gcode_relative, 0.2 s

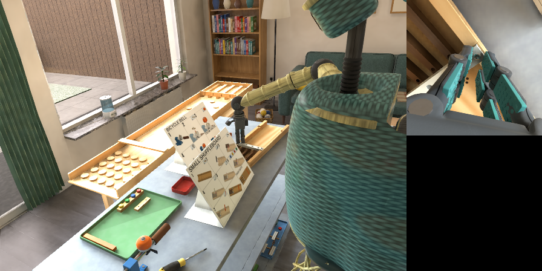R 712 -607 65, -2 0 -100, 56 -83 -1, 17. Base. Camera -88 845 928, 53 -72 -44, -82 -56 -8

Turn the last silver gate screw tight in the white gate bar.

G91 G1 X3.9 Y-3.6 Z-0.6 A0.2 B-0.1 C21.6 S17.2
